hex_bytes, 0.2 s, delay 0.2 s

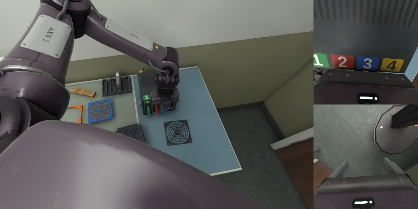R 329 732 -233, 0 100 0, -88 0 48, 110. L 35 625 344, 1 100 -1, 98 0 18, 11. Base. Head 29 60. Camera 1502, 0 87 50, 100 0 0

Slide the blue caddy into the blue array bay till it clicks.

800800800800800800000800800800800800800C31800800800800800
